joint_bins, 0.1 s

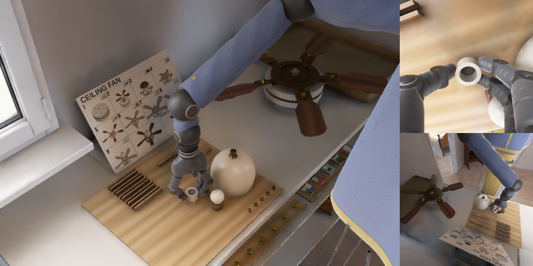R joints 81 -9 -120 81 -60 -5 -81, 625 252 846, 0 0 -100, -14 -99 0, 30, tips 0 -26 176, 15 26 178, -15 27 178. Torso joints 915. Base. Camera -250 747 1996, 64 -39 -66, -55 -84 -3

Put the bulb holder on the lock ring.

128 128 128 128 128 128 128 26 128 128 128 128 128 128 128 128 128 128 128 128 128
